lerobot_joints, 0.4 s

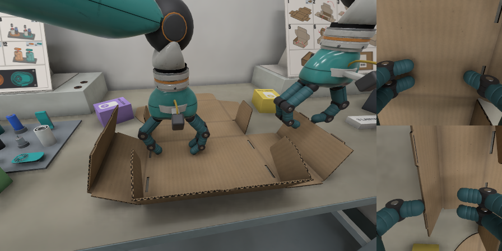R joints 91 63 -94 96 95 -66 -47, 484 -244 68, 1 2 -100, -11 99 2, 37, tips 0 -26 126, 12 28 130, -12 28 131. L joints 85 31 -85 83 82 -74 -12, 469 28 12, 1 0 -100, -13 99 0, 60, tips 0 39 137, 12 -38 139, -12 -38 138. Torso joints 479. Base. Head 0 33. Camera 196 0 253, 84 0 -55, 0 -100 0
{"right_j1.pos": 90.7, "right_j2.pos": 63.5, "right_j3.pos": -94.3, "right_j4.pos": 95.6, "right_j5.pos": 95.0, "right_j6.pos": -66.0, "right_j7.pos": -47.0, "right_grip.pos": 29, "right_thumb_x.pos": 0.0, "right_thumb_y.pos": -25.8, "right_thumb_z.pos": 126.2, "right_index_x.pos": 11.5, "right_index_y.pos": 28.1, "right_index_z.pos": 130.2, "right_middle_x.pos": -11.5, "right_middle_y.pos": 28.1, "right_middle_z.pos": 130.7, "left_j1.pos": 85.5, "left_j2.pos": 30.5, "left_j3.pos": -85.0, "left_j4.pos": 82.7, "left_j5.pos": 82.1, "left_j6.pos": -73.9, "left_j7.pos": -11.9, "left_grip.pos": 48, "left_thumb_x.pos": 0.0, "left_thumb_y.pos": 38.7, "left_thumb_z.pos": 137.2, "left_index_x.pos": 11.5, "left_index_y.pos": -38.4, "left_index_z.pos": 138.7, "left_middle_x.pos": -11.5, "left_middle_y.pos": -38.3, "left_middle_z.pos": 138.5, "t1.pos": 479.1, "forward.pos": 0.0, "left.pos": 0.0, "turn_left.pos": 0.0, "pan.pos": 0.0, "tilt.pos": 33.2}

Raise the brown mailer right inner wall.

{"right_j1.pos": 88.5, "right_j2.pos": 61.1, "right_j3.pos": -91.1, "right_j4.pos": 95.9, "right_j5.pos": 97.9, "right_j6.pos": -62.7, "right_j7.pos": -46.0, "right_grip.pos": 29, "right_thumb_x.pos": 0.0, "right_thumb_y.pos": -25.2, "right_thumb_z.pos": 130.1, "right_index_x.pos": 11.5, "right_index_y.pos": 28.3, "right_index_z.pos": 130.3, "right_middle_x.pos": -11.5, "right_middle_y.pos": 27.5, "right_middle_z.pos": 130.0, "left_j1.pos": 85.1, "left_j2.pos": 30.4, "left_j3.pos": -85.4, "left_j4.pos": 82.4, "left_j5.pos": 81.6, "left_j6.pos": -73.5, "left_j7.pos": -11.9, "left_grip.pos": 47, "left_thumb_x.pos": 0.0, "left_thumb_y.pos": 37.4, "left_thumb_z.pos": 137.9, "left_index_x.pos": 11.5, "left_index_y.pos": -39.8, "left_index_z.pos": 140.5, "left_middle_x.pos": -11.5, "left_middle_y.pos": -38.6, "left_middle_z.pos": 138.5, "t1.pos": 477.8, "forward.pos": 0.0, "left.pos": -0.1, "turn_left.pos": 0.0, "pan.pos": 0.0, "tilt.pos": 33.1}
